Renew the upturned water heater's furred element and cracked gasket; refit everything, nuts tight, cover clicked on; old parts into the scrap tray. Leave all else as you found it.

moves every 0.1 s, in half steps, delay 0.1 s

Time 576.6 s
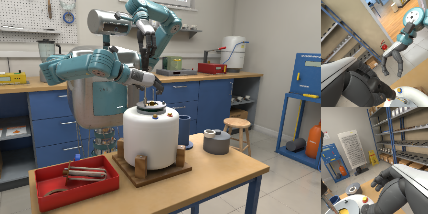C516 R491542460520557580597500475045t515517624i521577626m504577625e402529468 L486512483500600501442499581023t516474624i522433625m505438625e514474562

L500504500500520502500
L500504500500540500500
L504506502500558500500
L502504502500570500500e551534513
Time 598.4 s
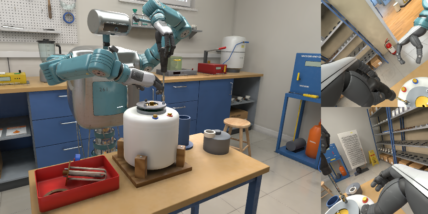C516 R491542460520557580597500475045t515517624i521577626m504577625e402529468 L505511494503600500442502581022t515472624i523434625m504436625e529478574

L500508500
L500508502500502500500
L500506502500522500500
L500506502500544500500e530522521
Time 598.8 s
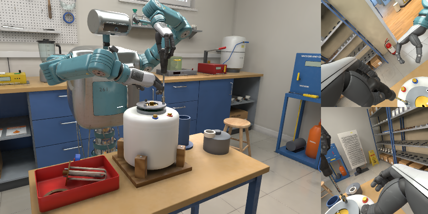C516 R491542460520557580597500475045t515517624i521577626m504577625e402529468 L505512494503600499442502582022t515472624i523434625m504436625e529479575

L502506504500560502500
L502506504500570502500
L502506504500574500500
L502506502500570500500
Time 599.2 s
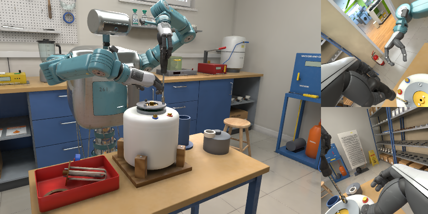C516 R491542460520557580597500475045t515517624i521577626m504577625e402529469 L505512495502600498478502597022t515472624i523434625m504436625e537485579

L502506502502544500500
hold
L500506500500504500500t506467486i497523491
hold
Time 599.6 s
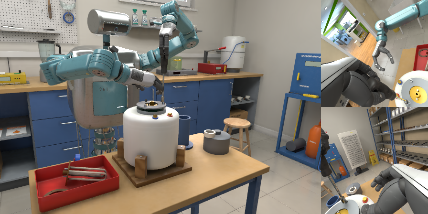C516 R491542460520557580597500475045t515517624i521577626m504577625e402529469 L505512495502600498510502599022t515472624i523434625m504436625e541491579

hold
L500500500502500500500
L500494500e494490501
L500492500
